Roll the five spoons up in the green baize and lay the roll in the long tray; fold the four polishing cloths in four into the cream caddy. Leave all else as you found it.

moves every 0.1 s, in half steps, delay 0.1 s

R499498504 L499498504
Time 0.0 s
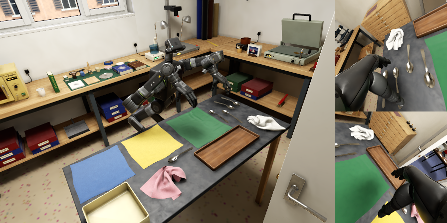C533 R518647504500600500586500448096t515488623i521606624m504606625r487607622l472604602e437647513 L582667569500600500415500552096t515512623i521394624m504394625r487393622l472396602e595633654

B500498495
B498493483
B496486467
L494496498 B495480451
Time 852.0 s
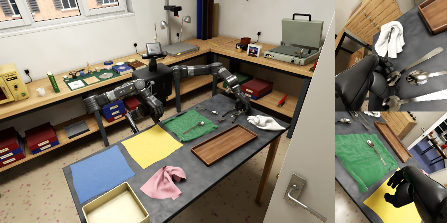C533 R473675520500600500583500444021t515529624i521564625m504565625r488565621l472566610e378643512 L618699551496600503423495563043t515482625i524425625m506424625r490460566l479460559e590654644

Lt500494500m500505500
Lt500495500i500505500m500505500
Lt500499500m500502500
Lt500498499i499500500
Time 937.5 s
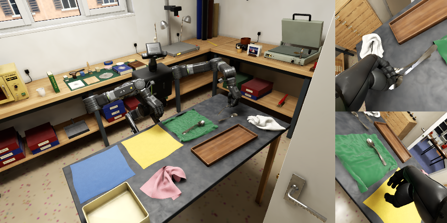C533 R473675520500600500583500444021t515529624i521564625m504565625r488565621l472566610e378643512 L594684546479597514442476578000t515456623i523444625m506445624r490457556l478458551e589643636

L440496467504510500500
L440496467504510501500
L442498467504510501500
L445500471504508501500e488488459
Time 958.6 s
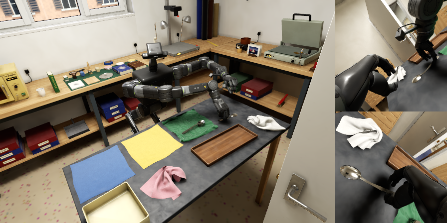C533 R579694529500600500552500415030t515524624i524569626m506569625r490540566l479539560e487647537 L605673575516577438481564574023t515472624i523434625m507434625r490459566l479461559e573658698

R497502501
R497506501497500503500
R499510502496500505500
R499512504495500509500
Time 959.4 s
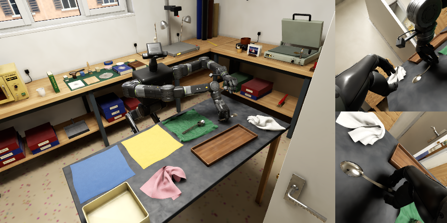C533 R580698529493600496552500415030t515524624i524569626m506569625r490540566l479539560e490649542 L605673575516577438481564574023t515472624i523434625m507434625r490459566l479461559e573658698

R499502502499500504500
R497500501499500502500
hold
hold
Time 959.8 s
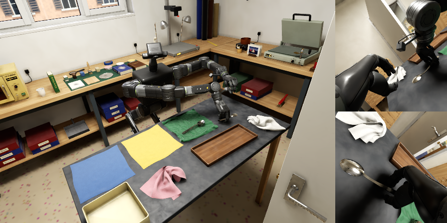C533 R580699529491599495552500414030t515524624i524569626m506569625r490540566l479539560e491650544 L605673575516577438481564574023t515472624i523434625m507434625r490459566l479461559e573658698

hold
hold
hold
R496496499
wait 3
Rt500504500i500495500m500495500
Rt500505500i500494500
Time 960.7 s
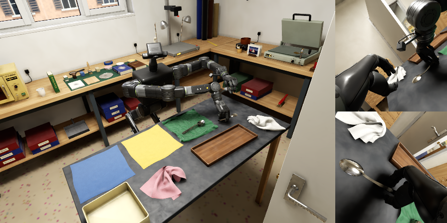C533 R580699529491599495552500414029t515525624i524568626m506569625r490540566l479539560e491650544 L605673575516577438481564574023t515472624i523434625m507434625r490459566l479461559e573658698

Ri500494500m500495500
Rt500504500i500494500m500495500
Rt500504500i500494500m500495500
Ri500494500m500495500
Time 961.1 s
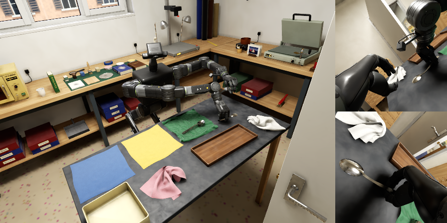C533 R580699529491599495552500414016t515531624i524560626m506562626r490540566l479539560e491650544 L605673575516577438481564574023t515472624i523434625m507434625r490459566l479461559e573658698

Rt500504501i500494500m500494500
Rt500504500i500494499m500495499
Rt500499500i499498500m500494500
Rt500505498i499497499m500498499
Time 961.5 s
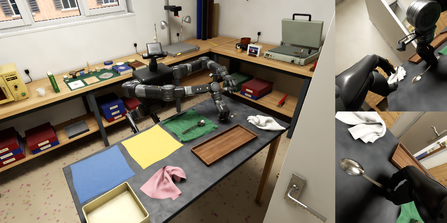C533 R580699529491599495552500414010t515532625i525556626m506557626r490540566l479539560e491650544 L605673575516577438481564574023t515472624i523434625m507434625r490459566l479461559e573658698

R496498500t501509498i499496499r500500497l500500497
Rt501509498
Rt500509498m500497499r500500497l501500497
Rt500507498i499495498m500496498r500500497l501501498
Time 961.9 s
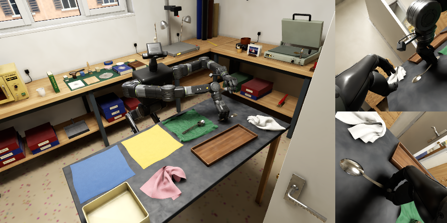C533 R580699529491599495552500414009t515533625i524556626m506558626r490540563l478539557e491650543 L605673575516577438481564574023t515472624i523434625m507434625r490459566l479461559e573658698

Rl501501498
hold
Rr500501498l500501498
hold
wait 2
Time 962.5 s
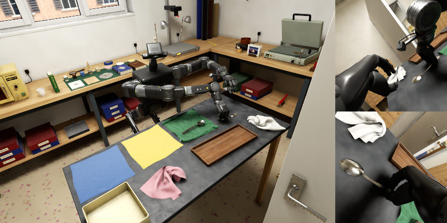C533 R580699529491599495552500414009t515532625i524555626m506557625r490541560l479541554e491650543 L605673575516577438481564574023t515472624i523434625m507434625r490459566l479461559e573658698

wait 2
Rt501510498r499501499
R496496500t501512496i498494498m500496498r499501498l500500499
R496494500t501513496l500500498
R497492501m500495498r500501498
R497492501t501511497i499493498r500501498l500501498
R497492501m499494498
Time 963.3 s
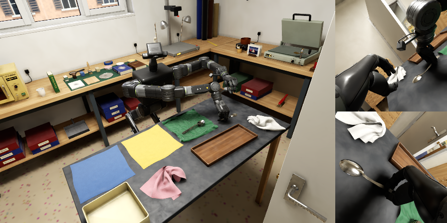C533 R580699529491599495552500414008t515533624i524556626m507557625r490542558l478541552e491650543 L605673575516577438481564574023t515472624i523434625m507434625r490459566l479461559e573658698

R496490500
R496490500
R496488500502500501500
R496488500504500501500
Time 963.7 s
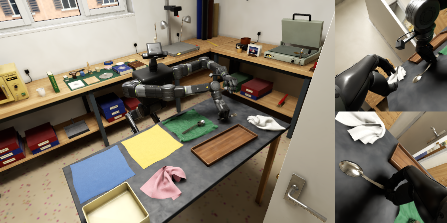C533 R580697529491599495552500414008t515533625i524555626m506557626r490542556l478542551e491649543 L605673575516577438481564574023t515472624i523434625m507434625r490459566l479461559e573658698

R495486502506500500500
R495486502508500501500
R493484502508500501500
R493482502508500501500
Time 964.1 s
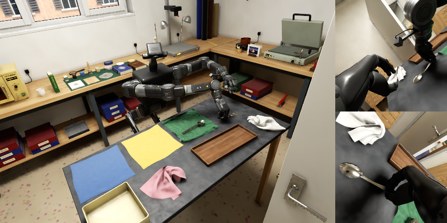C533 R579696529490600499552504415008t515533625i524555626m506556626r490542556l478542551e491648544 L605673575516577438481564574023t515472624i523434625m507434625r490459566l479461559e573658698

R493484502508500501500
R495486502507502503500
R496490500i499496499r500501499
R496492500t500504499e502490511
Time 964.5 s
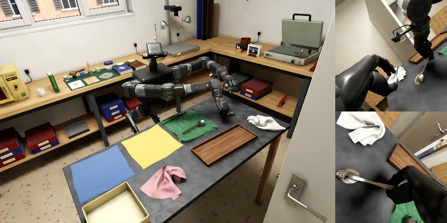C533 R579693530489599504551509415000t516541623i523551625m506552624r490542556l478542551e491647544 L605673575516577438481564574023t515472624i523434625m507434625r490459566l479461559e573658698

R494494500503500499500m500499500e499488502
Rt501505499
Rt500502500i500498499
Rt500500501i500499500m500501501r500499502l501499501
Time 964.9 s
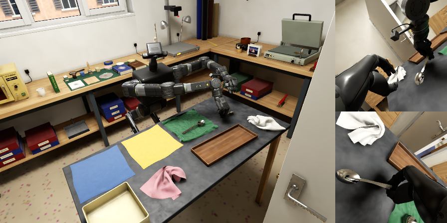C533 R578692530489599506551511415000t515541623i523550625m506551624r490543556l478542551e491645544 L605673575516576438481564574023t515472624i523434625m507434625r490459566l479461559e573657698

Rr500499503l501499502
Rt500501500i499498500m501500500r500499503l501499503
R497498501i499497499m500499500r500499502
R497500501498500499500t500502499l500499502
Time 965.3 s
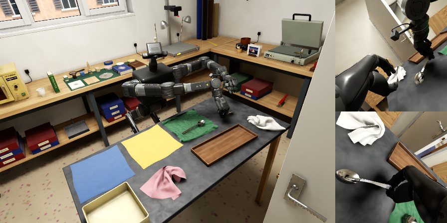C533 R578692530489599506551511415000t515540624i524551626m506552625r490542558l479541553e491645544 L605673575516577438481564574023t515472624i523434625m507434625r490459566l479461559e573657698

R499502504r500500501e504514506
R497504503498498499500
R497508503m500499500
R496512499497498497500
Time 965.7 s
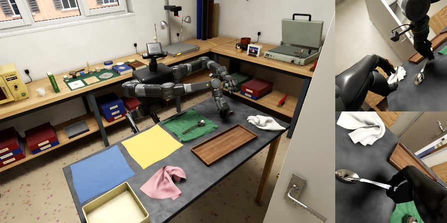C533 R579693530489599505552510415000t515540624i523550625m506551625r490542560l478540555e491647544 L605673575516577438481564574023t515472624i523434625m507434625r490459566l479461559e573658698

R496514500
R496514500497498497500
R495514502497496497500
R496514500
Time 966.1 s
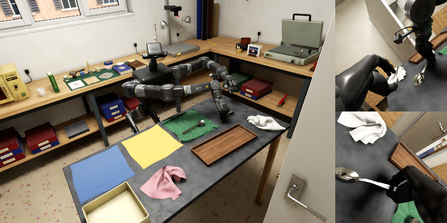C533 R579696530490599503552508415000t515540624i523550625m506551625r490542560l478540555e490648542 L605673575516577438481564574023t515472624i523434625m507434625r490459566l479461559e573658698

R496512500499498497500t501503499
R496506500
R496502500499498497500i500497499m500499499
hold
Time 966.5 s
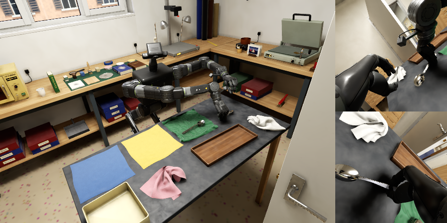C533 R578699530492600502554506416000t515540623i523550625m506551625r490542560l478540555e489650540 L605673575516577438481564574023t515472624i523434625m507434625r490459566l479461559e573658698

Rl501500499
Rt500504499r500500499
R497498501
Rl500501499
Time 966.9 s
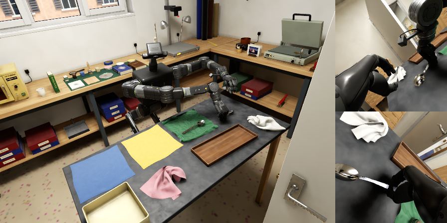C533 R578699530493600502555505416000t515540623i524549625m506550624r490542560l479540554e489650539 L605673575516577438481564574023t515472624i523434625m507434625r490459566l479461559e573658698

Rt500502500i499499500
Rt500499500i500499500r500500501l500500501
Ri500501500m500501500l500499501
Rt500498500i500502500m500502500
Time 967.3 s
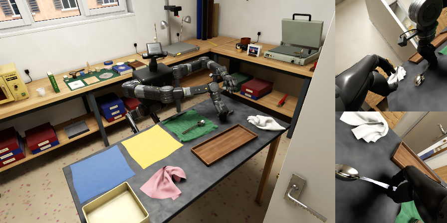C533 R579699530493600502554505416000t515539624i524550626m506550624r490542559l479541554e489650539 L605673575516577438481564574023t515472624i523434625m507434625r490459566l479461559e573658698

Rt500498500i500503500m500503500
Rt500497500i500503500m500504500
Rt500491500i500512500m500511501r500500502l500500502
Rt500485500i500516500m500515501l501499503
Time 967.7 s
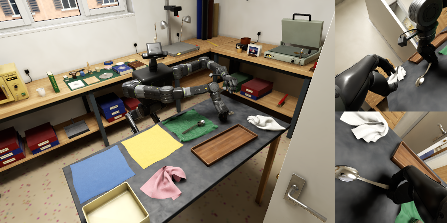C533 R579699530493600502555505416000t515537624i524552625m506553624r490542560l478540554e489650539 L605673575516577438481564574023t515472624i523434625m507434625r490459566l479461559e573658698

Ri500515500m500513501r500500503l501499504
hold
Rt500499500r500500502l500500502
Rm500501500r500500502
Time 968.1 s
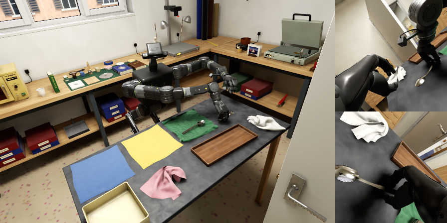C533 R579699530493600502555505416030t515523624i524568625m506568625r490541563l479539558e489650539 L605673575516577438481564574023t515472624i523434625m507434625r490459566l479461559e573658698

Rl500500501
Rr500499501
Rr500499501
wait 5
R496496499
R496494499
R496488500
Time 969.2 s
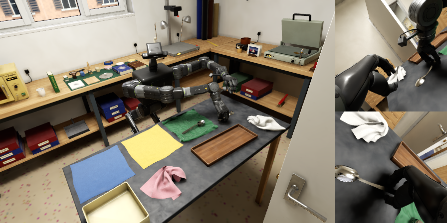C533 R578699530493600502555505416030t515524624i524569625m506569625r490540566l479539559e489650539 L605673575516577438481564574023t515472624i523434625m507434625r490459566l479461559e573658698

R497482501
R496474500
R492470499
R483466494501500498500
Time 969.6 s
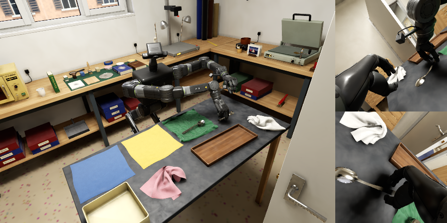C533 R578696530493600501554505416030t515524624i524569625m506569625r490540566l479539559e489649539 L605673575516577438481564574023t515472624i523434625m507434625r490459566l479461559e573658698

R468464488500498496500
R449460481
R433458473498496493500e439474428
R422458469498494493500e428470426
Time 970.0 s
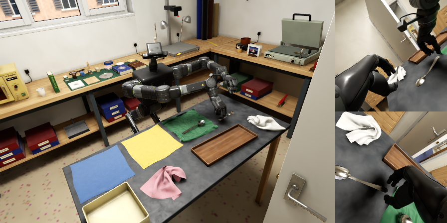C533 R570688526496600501556503417030t515524624i524569625m506569625r490540566l479539559e480644528 L605673575516577438481564574023t515472624i523434625m507434625r490459566l479461559e573658698

R416460466500494494500
R414466468501494496500
R414474468501494496500
R412480467501494498500
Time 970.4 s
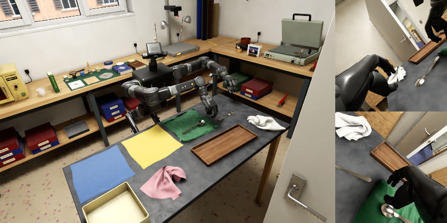C533 R554681520500600500559500420030t515524624i524569625m506569625r490540566l479539559e463640514 L605673575516576438481564574023t515472624i523434625m507434625r490459566l479461559e573657698

R410486466500494500500e415492453
R408490467499494502500
R406492467499494502500
R408492467502494501500
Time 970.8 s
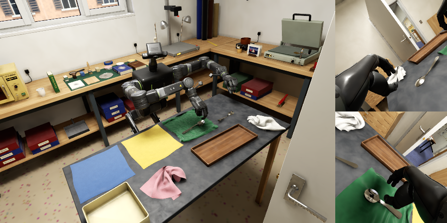C533 R536679513500600499563499422030t515524624i524569625m506569625r490540566l479539559e446640506 L605673575516577438481564574023t515472624i523434625m507434625r490459566l479461559e573658698

R408492465502492501500
R408492465
R408492465499494502500e406506484
R409492468500494500500e407504491
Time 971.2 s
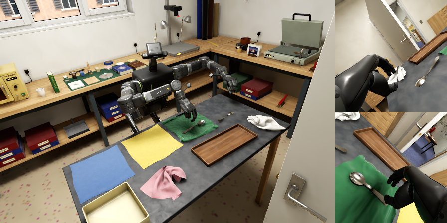C533 R519678507500600500566500425030t515524624i524569625m506569625r490540566l479539559e427642501 L605673575516577438481564574023t515472624i523434625m507434625r490459566l479461559e573658698

R409492468500492500500e401502497
R410492466500492500500e401510501
R408490465e404514506
R412494467502494501500e410516511
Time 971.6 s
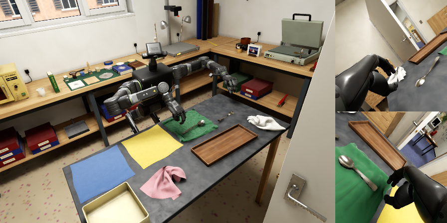C533 R503677501501600500569499428030t515524624i524569625m506569625r490540566l479539559e412642501 L605672575516576438481564574023t515472624i523434625m507434625r490459566l479461559e573657698

R423492471
R439494479500496500500
R456494486
R475496493499498502500
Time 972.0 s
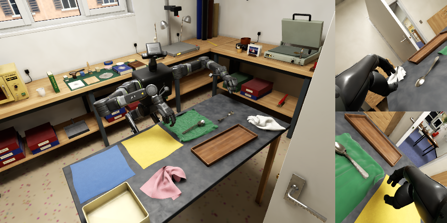C533 R489676496501600500571499430030t515524624i524569625m506569625r490540566l479539559e394646504 L605673575516577438481564574023t515472624i523434625m507434625r490459566l479461559e573658698

R489498496
hold
hold
hold
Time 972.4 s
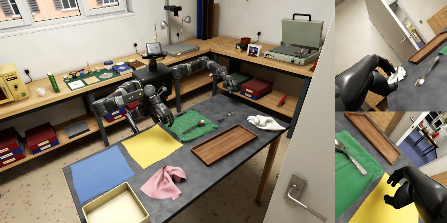C533 R488676495500600500572500430030t515524624i524569625m506569625r490540566l479539559e393646504 L605673575516577438481564574023t515472624i523434625m507434625r490459566l479461559e573658698

R497498501
hold
L494500498t500503500i500497500m500497500
L491502490502498501500
L480506480504494501500
L470508467504490501500
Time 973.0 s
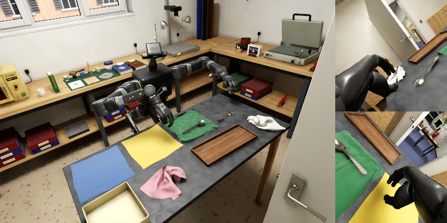C533 R487676495500600500572500430030t515524624i524569625m506569625r490540566l479539559e393646504 L604673574516577438480564575028t515475624i523432625m507431625r490459566l479461559e574657697

L459512455506486500500
L451516443508484501500
L446518435506480502500
L443518431506480502500
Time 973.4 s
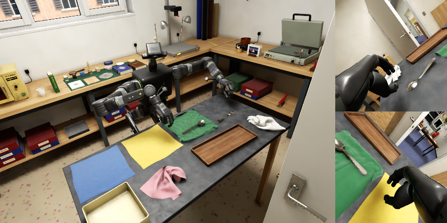C533 R487676495500600500572500430030t515524624i524569625m506569625r490540566l479539559e393646504 L596677565521580444473560575029t515475624i523431625m507431625r490459566l479461559e578656690

L443518431506478502500e546486402
L442518433507480503500
L446518435506480502500
L449520438505482504500
